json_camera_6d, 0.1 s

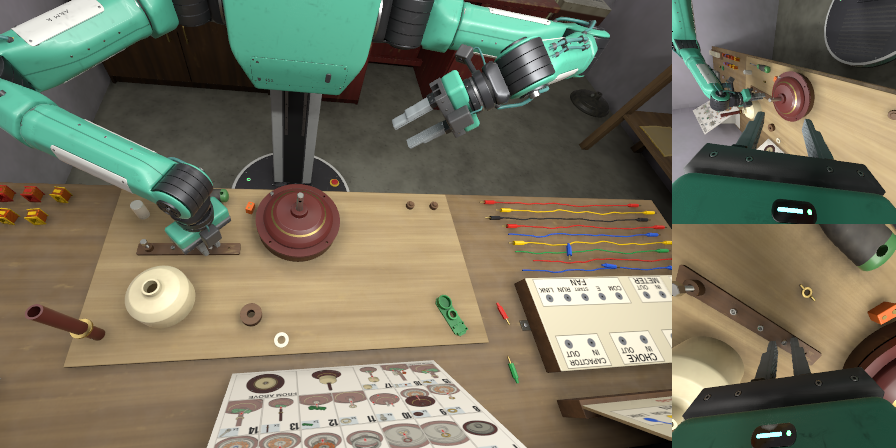R -283 49 688, -15 50 85, 65 -60 46, 20. L 138 -179 600, -80 35 48, 59 36 72, 56. Base. Camera 694, 15 -49 -86
{"right": {"position": [-0.283, 0.049, 0.688], "rotation": [-0.747, -0.621, 0.236, 0.648, -0.604, 0.464], "gripper": 0.020}, "left": {"position": [0.138, -0.179, 0.600], "rotation": [-0.085, -0.864, 0.496, 0.589, 0.358, 0.724], "gripper": 0.056}, "base": [0.000, 0.000, 0.000]}

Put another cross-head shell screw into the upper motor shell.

{"right": {"position": [-0.284, 0.050, 0.691], "rotation": [-0.748, -0.620, 0.237, 0.648, -0.604, 0.465], "gripper": 0.020}, "left": {"position": [0.138, -0.179, 0.600], "rotation": [-0.085, -0.864, 0.496, 0.589, 0.358, 0.724], "gripper": 0.056}, "base": [0.000, 0.000, 0.000]}
